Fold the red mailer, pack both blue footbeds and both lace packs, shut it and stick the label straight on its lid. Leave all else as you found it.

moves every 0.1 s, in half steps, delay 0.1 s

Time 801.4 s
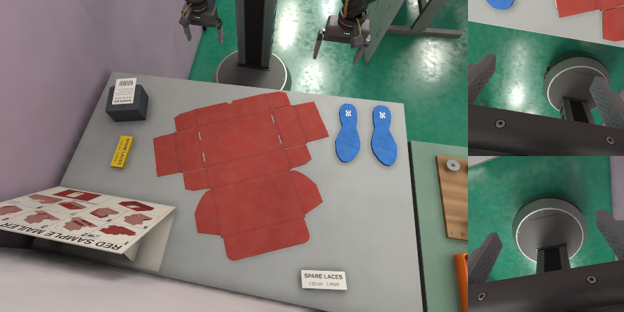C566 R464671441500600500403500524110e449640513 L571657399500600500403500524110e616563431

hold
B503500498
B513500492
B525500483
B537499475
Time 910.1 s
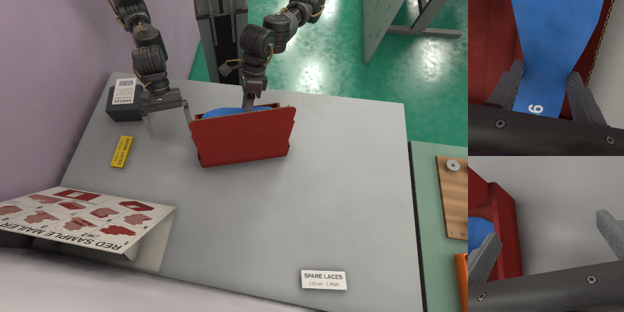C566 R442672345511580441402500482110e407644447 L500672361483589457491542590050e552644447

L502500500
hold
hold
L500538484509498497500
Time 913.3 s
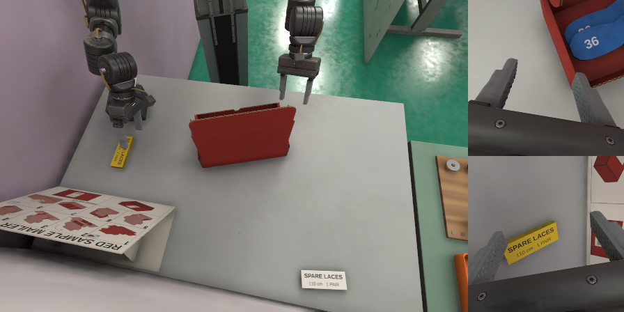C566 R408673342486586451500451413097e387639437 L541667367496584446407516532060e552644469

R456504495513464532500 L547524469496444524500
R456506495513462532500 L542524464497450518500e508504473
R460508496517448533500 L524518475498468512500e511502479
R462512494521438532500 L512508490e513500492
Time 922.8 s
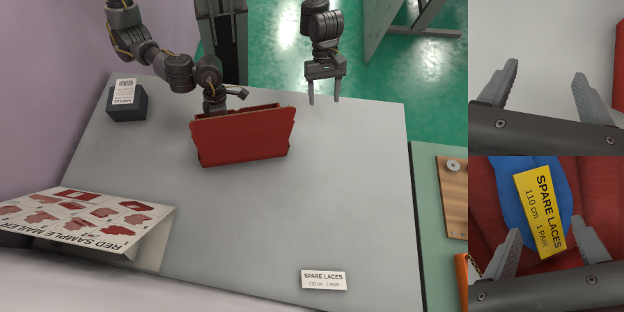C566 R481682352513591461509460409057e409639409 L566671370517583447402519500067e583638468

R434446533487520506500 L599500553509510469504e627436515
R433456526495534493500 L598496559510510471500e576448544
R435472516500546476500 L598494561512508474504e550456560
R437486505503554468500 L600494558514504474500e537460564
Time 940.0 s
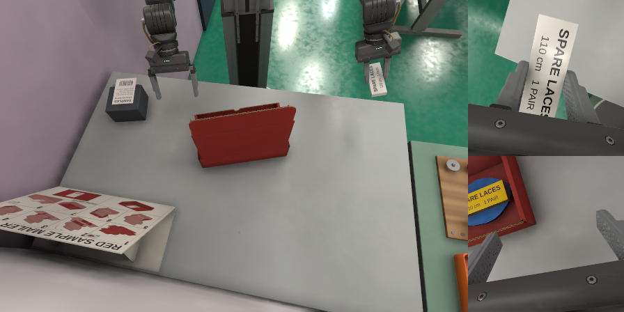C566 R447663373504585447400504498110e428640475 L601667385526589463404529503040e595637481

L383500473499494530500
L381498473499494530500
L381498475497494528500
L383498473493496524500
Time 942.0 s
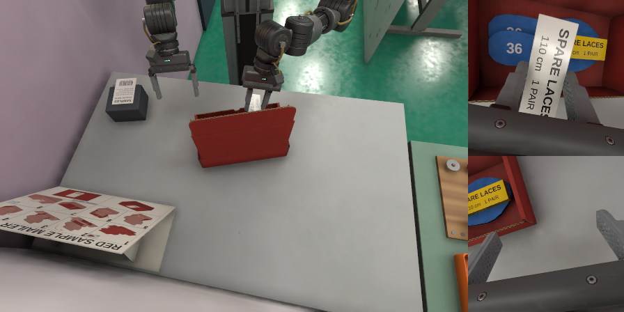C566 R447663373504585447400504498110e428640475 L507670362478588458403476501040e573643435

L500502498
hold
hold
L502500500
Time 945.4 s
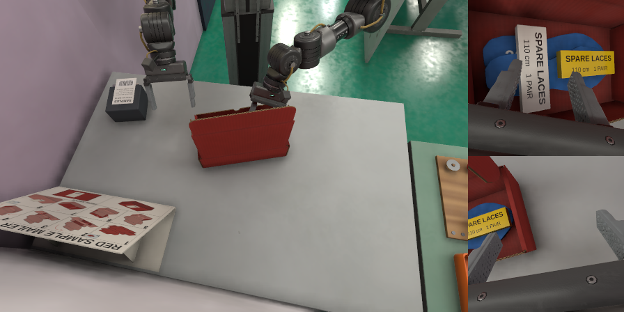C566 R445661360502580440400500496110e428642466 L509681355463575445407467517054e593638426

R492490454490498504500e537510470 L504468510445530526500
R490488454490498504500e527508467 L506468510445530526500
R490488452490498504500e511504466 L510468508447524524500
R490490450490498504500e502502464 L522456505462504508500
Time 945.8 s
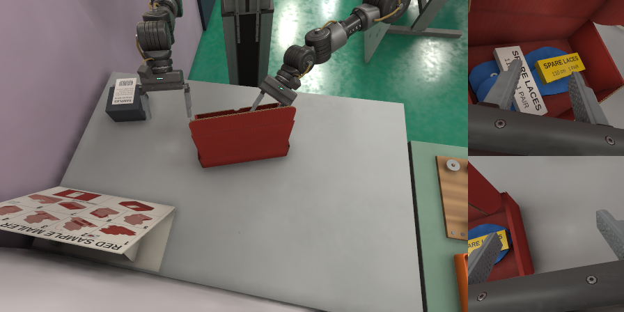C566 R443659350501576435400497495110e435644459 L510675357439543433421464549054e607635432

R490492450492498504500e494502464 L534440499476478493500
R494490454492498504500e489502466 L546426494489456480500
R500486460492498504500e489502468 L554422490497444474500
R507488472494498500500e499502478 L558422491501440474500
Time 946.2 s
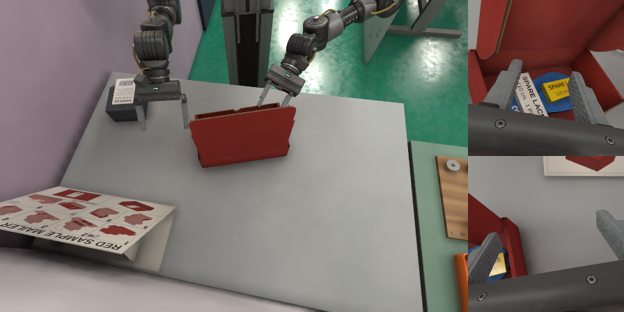C566 R442657339500571430400494493110e434645450 L519660356460536416408479534054e604639444

R513490481496498498500e509502484 L561428487501440474496
R517490487498498498500 L549450474501446476500
R518490489498498498500 L534472457499454478490e344514507
R520492491498496498500 L518494445499464484500e379502483
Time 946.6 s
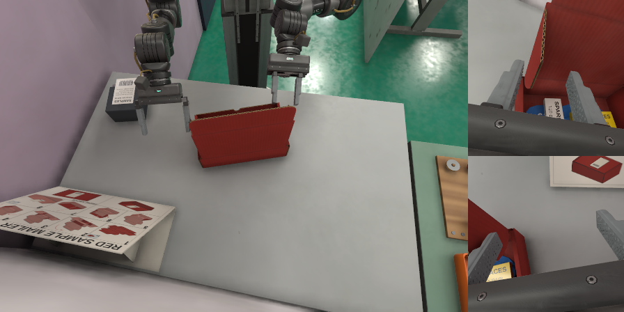C566 R445655336502570428400495492110e435645447 L529649352495540408400493502045e581644451

R520492491 L510506442497474488500
R514494495500498498500 L506506460498484494500
hold
hold
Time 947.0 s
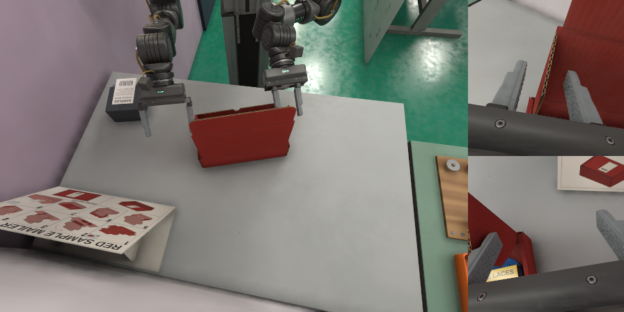C566 R447654334504569428401496490110e436645446 L530650343512538408401500487044e564644447

hold
hold
L498502500500500500496
hold
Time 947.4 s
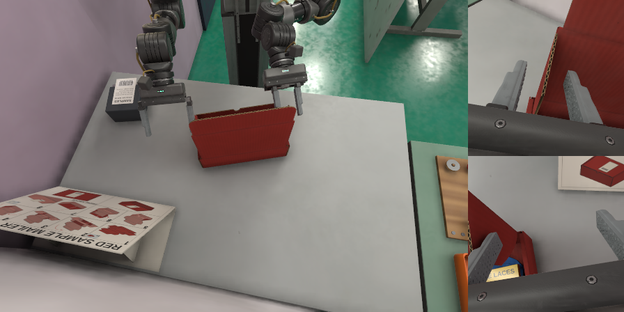C566 R447653335504569428401496490110e437645446 L530650343513538408401500486044e563644446

L500500500
L502498500500500500496
hold
L500500500500500500496
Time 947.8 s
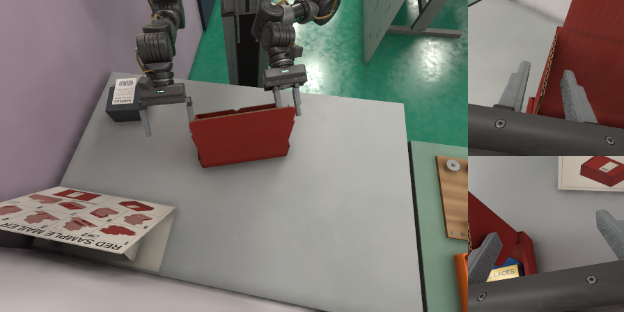C566 R447653335505569428401496490110e438645446 L530650343513538408401500486037e563644446

hold
L500500500500500500496
hold
L500500500500500500496
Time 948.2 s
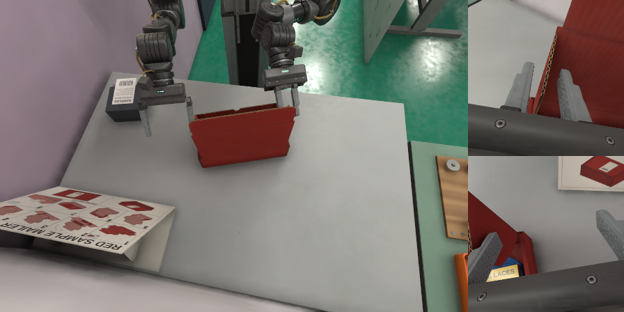C566 R447653335505569428401496490110e438645446 L530650343513538408401500486029e563644446

hold
L500500500500500500496
hold
L500500500500500500496
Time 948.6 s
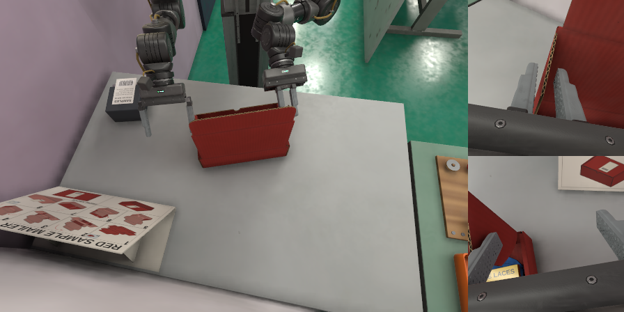C566 R448653335505569428401496490110e438645446 L530650343513538408401500486021e563644446

hold
L500500500500500500496
hold
L500500500500500500497
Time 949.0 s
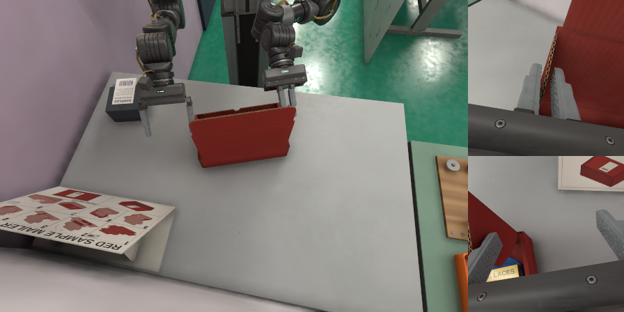C566 R448653335505569428401496490110e438645446 L530650343513538408401500486013e563644446

hold
L500500500500500500497
hold
L502500500500500500497
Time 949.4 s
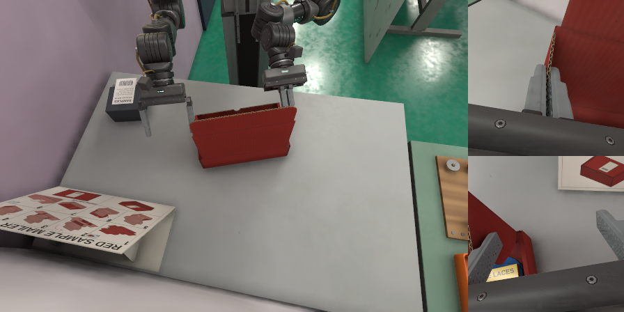C566 R448653335505569428401496490110e438645446 L530650343513538408401500486003e562644446

hold
hold
L500500500500500500506
hold
hold
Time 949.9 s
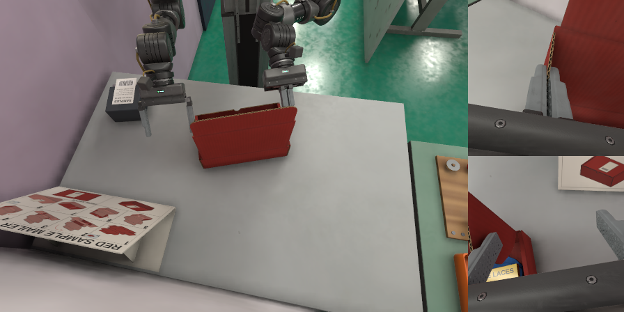C566 R447653335505569428401496490110e438645446 L530650343512538408401500487002e563644446

hold
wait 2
R502504506502500500500 L494502508498494500500
R503508514504500500500 L489506518496488500500e461498528
R501514526506500500500 L487516533494492502500e466498551
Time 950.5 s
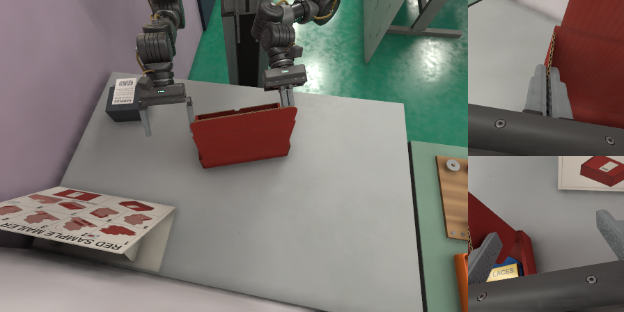C566 R448654335504570428401496490110e437645446 L530650343514537408401500485003e562644447

R496518536508500500500 L488524546494498502500
R496524540510500500500 L490536554494502502500
R496528538510502502500 L492542552494502504500
R496534536512502503500 L494552548494502504500
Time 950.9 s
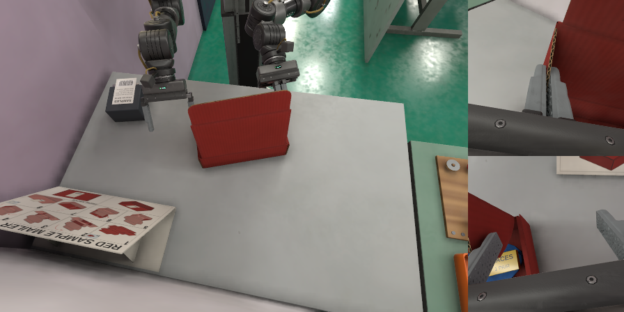C566 R447657342504573432401497490110e437645451 L528654352518532407402499481003e559644457

R493540532512500503500 L494558544496502504500
R493542528512500501500 L494564538496504502506
R493544526512500503500 L497566532494504504500
R493540520512500503500 L497564524496504504500
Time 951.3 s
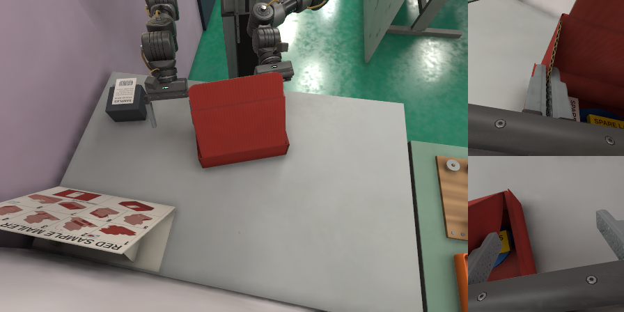C566 R446665349503579438401496490110e433644456 L527664361517526405402497482003e562644465

R489536512510500502500 L497558516498504502500
R490528506508502500500 L498544510498504502500
R494520504 L498532506
R496510502 L500520502
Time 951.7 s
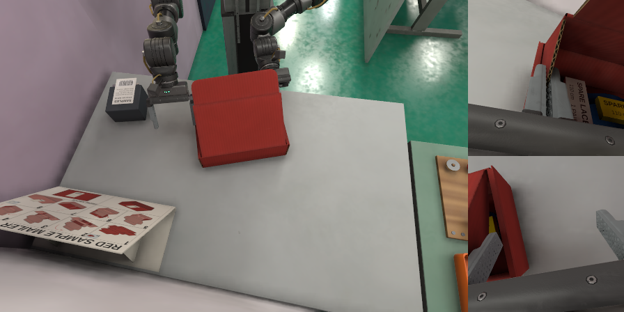C566 R444672352502583444401495490110e435644458 L526674365515521404401495484003e563644467

hold
hold
L500504500
hold
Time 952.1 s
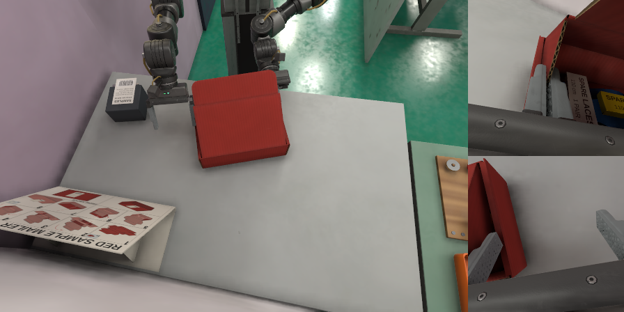C566 R444674352501583444401495491110e436644458 L526676365514522403401495484003e563644467

hold
hold
R500500496
hold
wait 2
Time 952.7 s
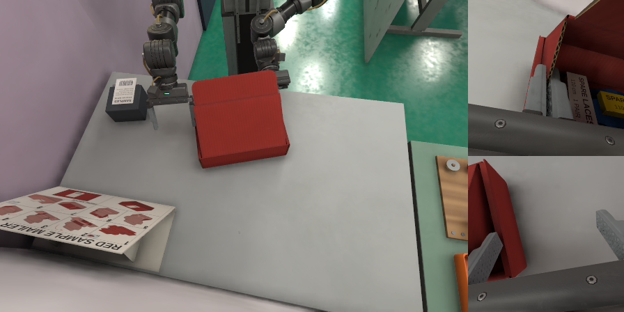C566 R444674352502583444401496491110e436644458 L526676365515522403401495484003e563644467

R497458480494500502493
R498418462488498503471
R524414465490496500500
R557442482496494494460
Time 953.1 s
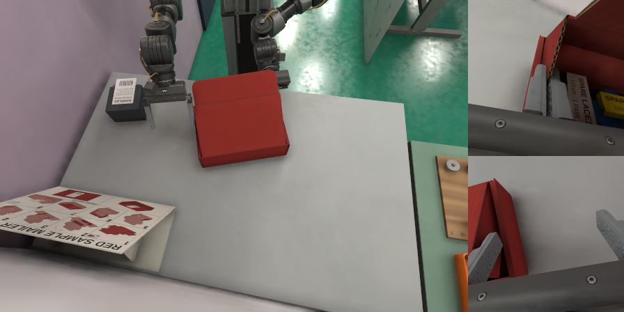C566 R443665348501581441401494490107e434645454 L526676365514522403401495484003e563644467

R590466500500490490460
R608482513505488486460
R617490519507488484460
R621494521507488484460
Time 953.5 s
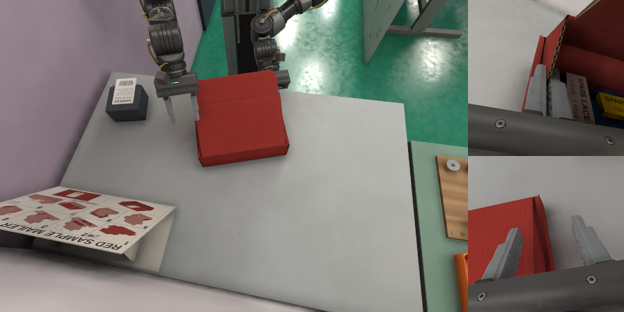C566 R459657347510580441401500484050e431645447 L526676365514522403401495484003e563644467

R613498523509488486465
R599504526509488486500
R575516531509492488500
R549524534508494492500
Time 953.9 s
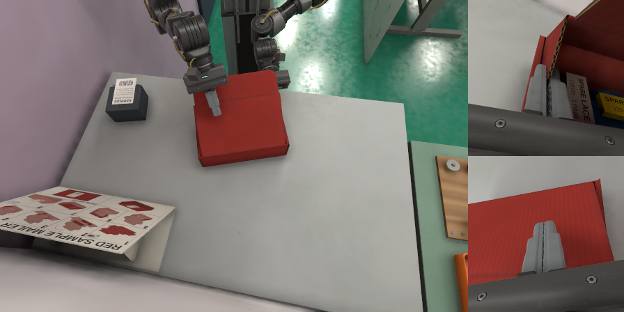C566 R482656352522581446403511477000e438645444 L526676365514522403401495484003e563644467

R525518523
hold
hold
hold
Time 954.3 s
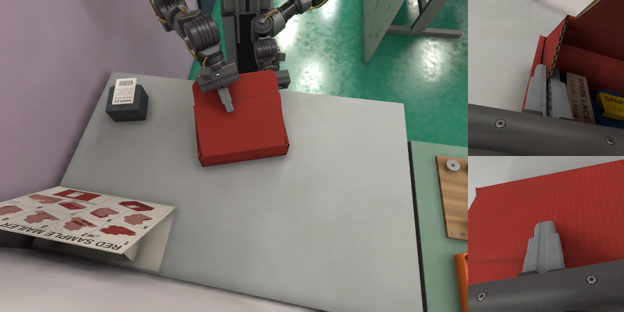C566 R489660356526582450404515475000e440645447 L526676365514522403401495484003e563644467

hold
L500502500500500500519
hold
hold
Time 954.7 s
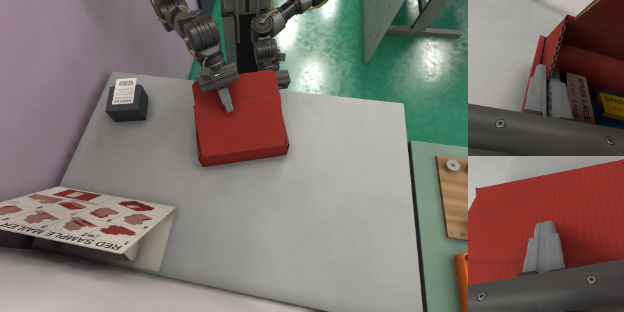C566 R489660356527582450404515475000e441645447 L526677365514522403401495484008e563644467

hold
hold
hold
L497492522
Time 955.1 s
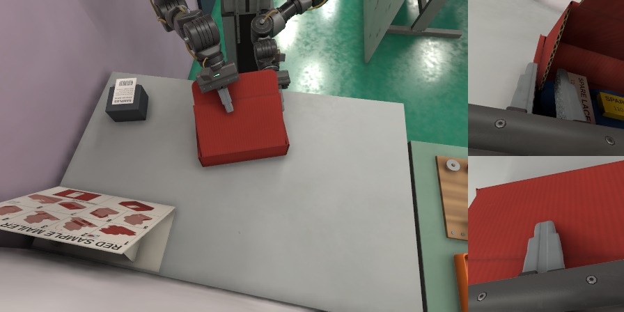C566 R489660356527582450405515475000e441645447 L526677365514522403401495484022e563644467

L491478560e508492540
L503474574508510504500
R500500504 L534480553521526513500
R502506506 L561486533531538517500
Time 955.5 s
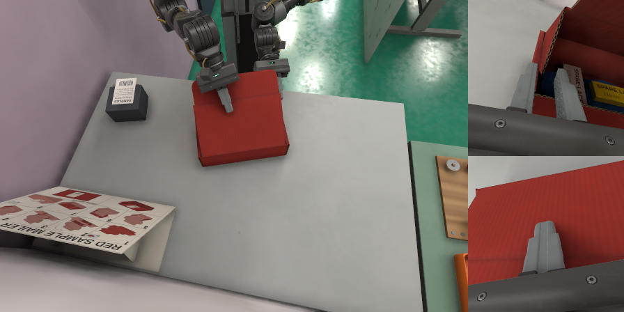C566 R488660356527582450405516475000e441645447 L526673376509526404401493489022e567642474

R504514508502498500500 L569488523535544520500
R499526512504498500500 L562492507533544513500
R497538520506500500500 L547494480530540499500
R493548522 L532500447527534481500e603472394
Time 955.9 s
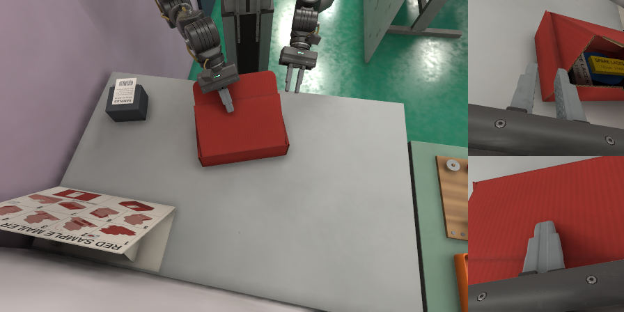C566 R489664359527583452405516474000e443645452 L540671378475550417403483518022e611634469

R491554518506500500500 L516506417520526465500e543492380
R493554512506500502500 L502510398514522457500
R500546508506500502500 L491510393512524456500
R498534504 L478508397510530458500
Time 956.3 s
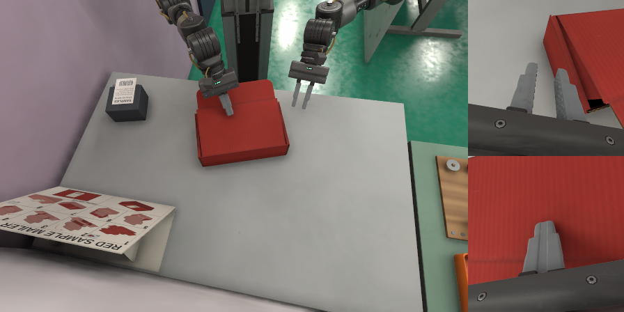C566 R488674362526585454404516475000e442645455 L542672362477564427405503532022e615634451

R500520502 L466504400508538458500
R500510502 L454506408506542460500
L444508414506544460500
R500502502502500500500 L435510427506544460492
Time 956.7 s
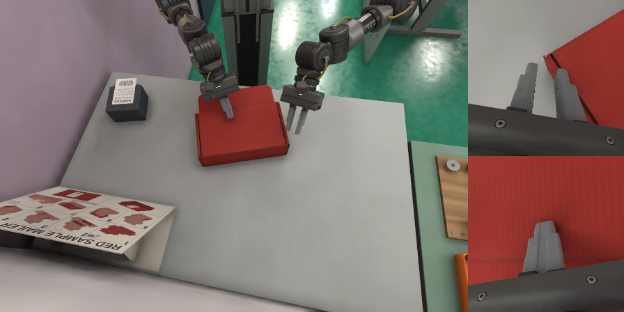C566 R488677362526586455404516475000e441644456 L534674342479574436422527556022e610632426

L430510443508544458500
L428512457510544456486
L422514463512544456500
L423522467512542458495
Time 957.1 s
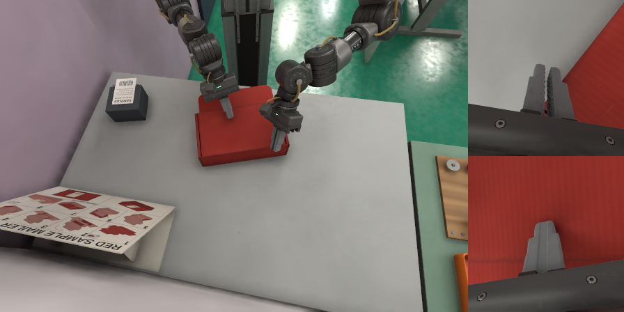C566 R488678362526586456404516475000e441644456 L520676330485583446454543578005e592631407

L427530469512538460500
L447540474509526468500
L467548479509510478500
L485550485507500488500
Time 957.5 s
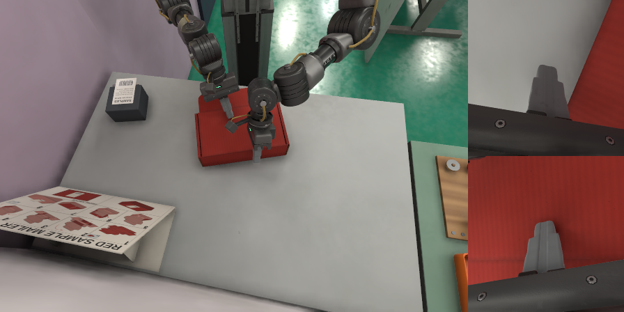C566 R488678362526586456404516475000e442644456 L507684324496589454485545588000e572624393

L492542492504496494500
L496532496
L498520496
L500516498
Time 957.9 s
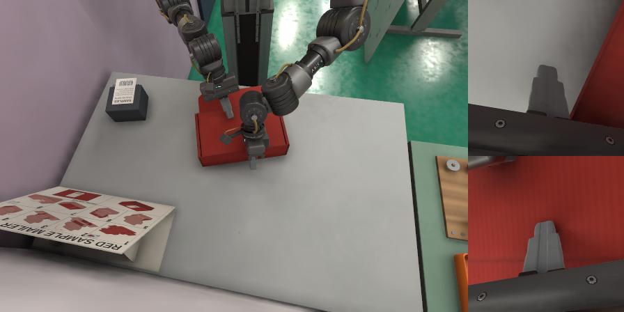C566 R488678362526586456404516475000e442644456 L505692322500590457485543589000e564621389

L500512500
hold
hold
R500500498
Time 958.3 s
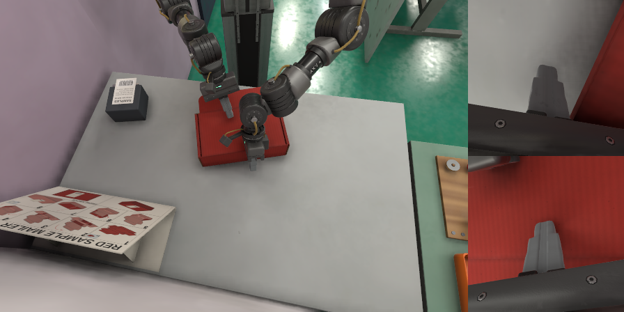C566 R488678363526586456404516475000e442644456 L505693322500591458485542590000e563621389

hold
L500504500
R500500504
R501494528500500498500
R502488556500500496500
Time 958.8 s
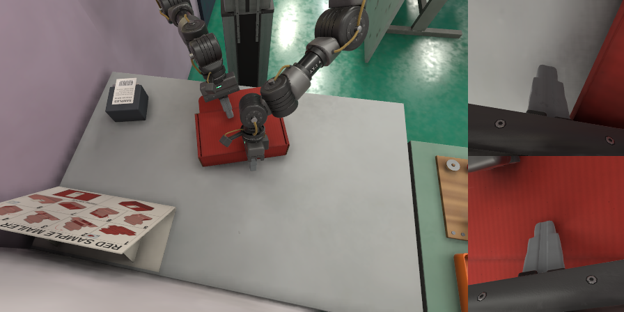C566 R488678363526586456404516475000e441644456 L505693322500591458486542590000e562621389

R501492576500498494500
R499504578502496494500
R505522570504496494500
R512534555506498496500
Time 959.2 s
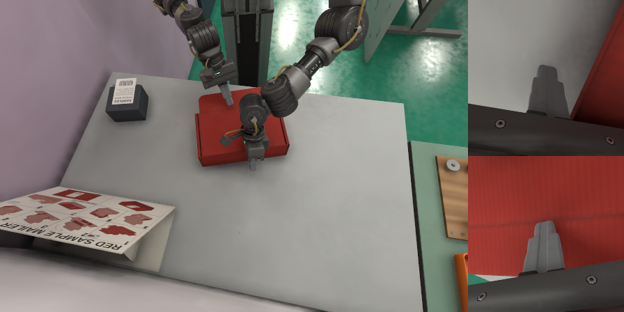C566 R488677376529585457405519474000e436642468 L505693322500591458486542590000e562621389

R511538530510500500500
R510538510516500505500
R508540500522502509500 L502506498
R510540498526502511500
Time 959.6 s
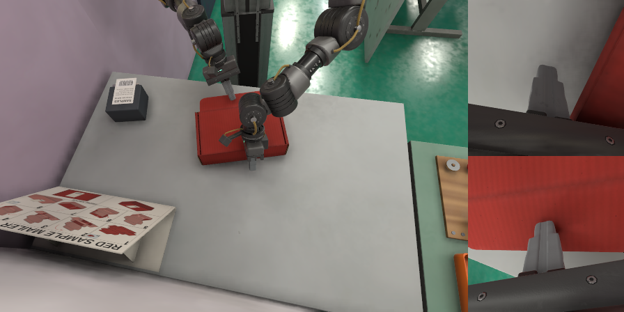C566 R489683383530587462406521475000e437641472 L504693322500591458485542590000e562621389

R510546502525502513500
R512552509524502511500
R511560516518500509500
R515568521516500507500
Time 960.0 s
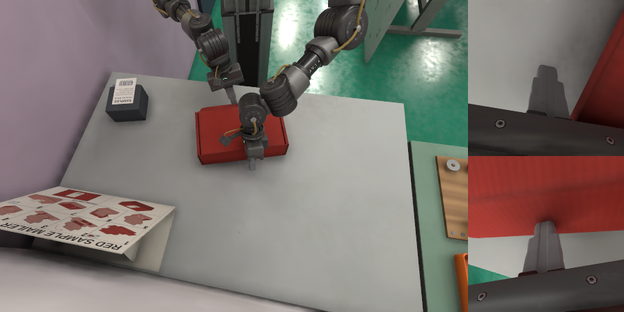C566 R490688383522594474404517480000e436643462 L504693322500591458485542590000e562621389

R512556509 L504502498
R510524490506500502500 L502496500
R509488478502500502500 L502488504
R505466476 L500480510
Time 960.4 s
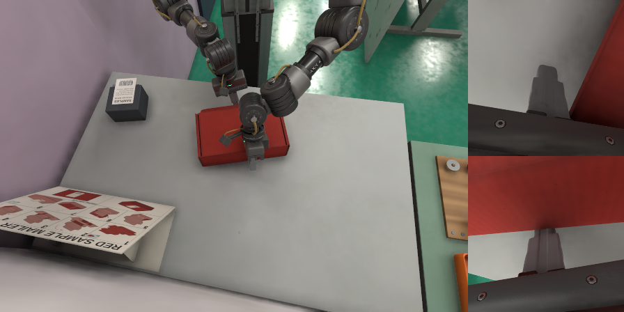C566 R492697385519596480403515481000e437644460 L505693322500591458485542590000e563621389

R503452474500500502500 L495472516
R505446472498502504500 L495470520
R505442470498502504500 L495474516
R505442470498502504500 L497480514
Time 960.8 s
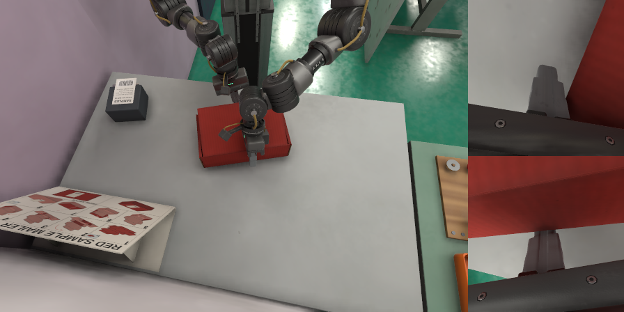C566 R493689381516597480403513481000e436645452 L505687324500590457485542589000e565622391

R505450470500500504500
R505460468500500504500
R508476462498500504500
R508490458498502504500
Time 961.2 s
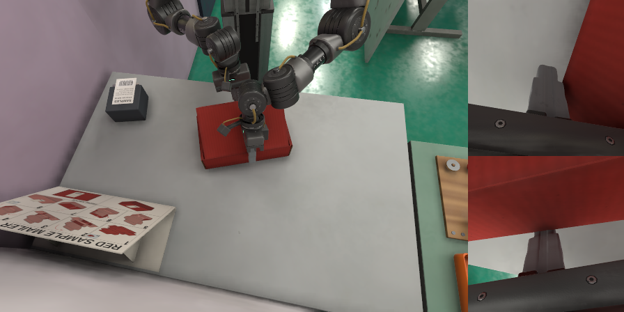C566 R494679376513597480402509482000e437645441 L504684325500591458486542590000e565623392

R507494468 L500518502
R505492482498500500500 L502526498
L502532492
L504536490
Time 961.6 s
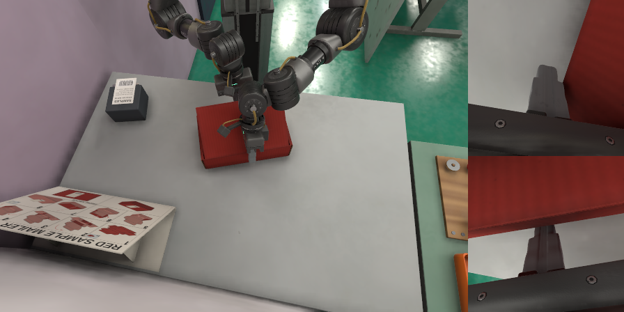C566 R495679372511597480402508483000e439645438 L504685325499592460486540591000e564623391

R500496494 L505534488
R498500498 L504528492
R498500506498500498500 L502522496
R497498512 L502518498
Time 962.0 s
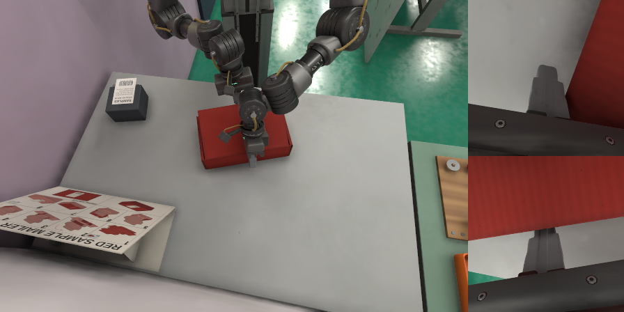C566 R495678372511597480402508482000e438645439 L505690323500591458485542590000e564621390

R493494518494498494500 L502518496
R489490520490498492500 L502518496
R481488513486498491500 L502516498
R476486503486498491500 L502514498
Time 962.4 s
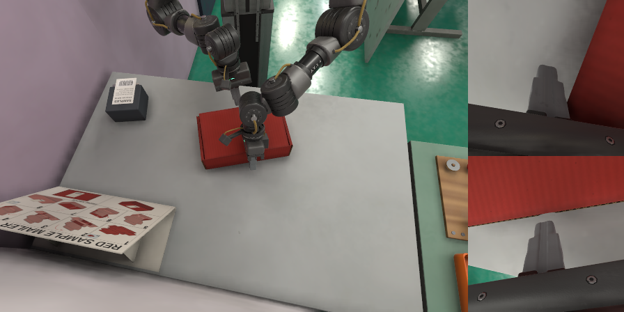C566 R494677375515596476402511481000e435645444 L505692322500591458485542590000e563621389

R472486495486498491500 L502516498
R474486493488498491500 L502516500
R482490495 L502514502
R492496498496500498500
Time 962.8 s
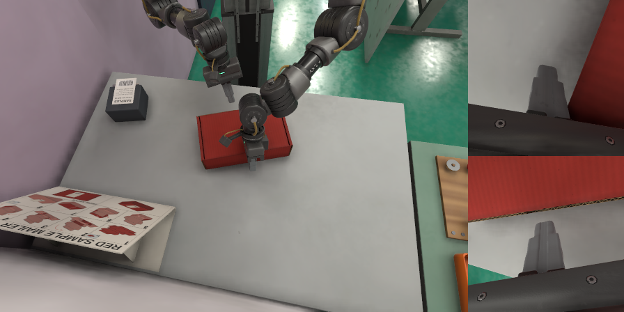C566 R488674375522592468404515478000e432644453 L505693322500591458485542590000e562621389

hold
hold
hold
R461490482493488514500 L504494498
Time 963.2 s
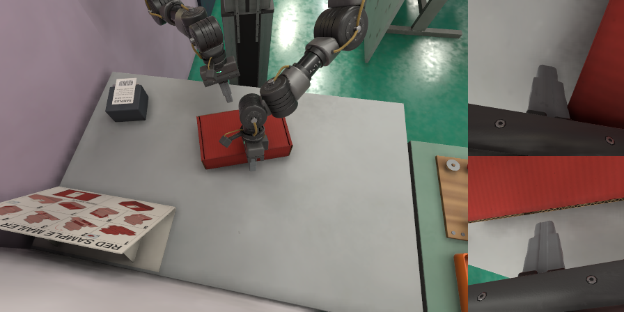C566 R487674375523591466404516478000e432644455 L505693322500591458485541590000e562621389

R419480467487474527500 L504478494
R394474457485468533500 L502464490
R396474459485468533500 L500458492
R398474462482468535500 L506460500496502502500
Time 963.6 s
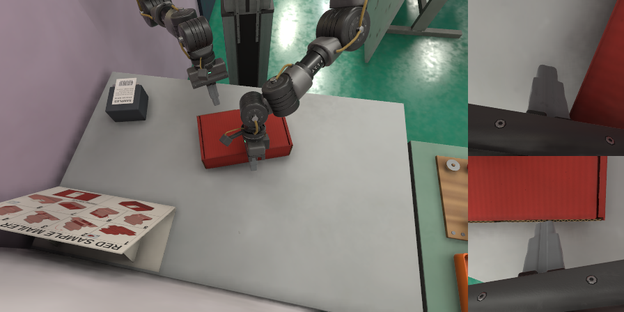C566 R474670370514591462407499464000e425644452 L505690321500590457485542590000e563621389

R400472460482468535500 L510464506494504506500
R398474460482466535500 L514472511490508510500
R397474464483466533500 L515478515485510513500e568508511
R393478475480466537500 L519482519483510513500
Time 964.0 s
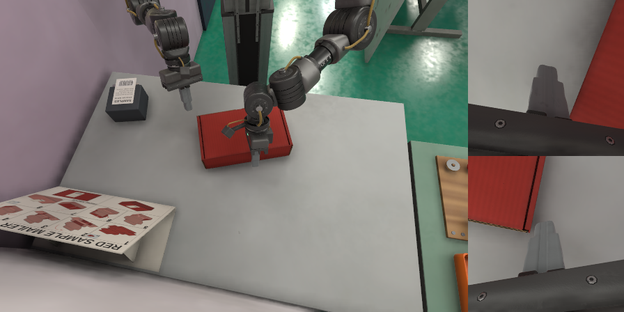C566 R450664361501587452424469442000e416641453 L507681322494588452487547587000e574623391

R398482490480466537510e458482546 L517480521483510513500
R416490506481474529507e414464544 L513484519487508511500
R441498519481484517500e432466551 L507488514490508510500
R449502526481490513500e445466558 L508492510492506508500
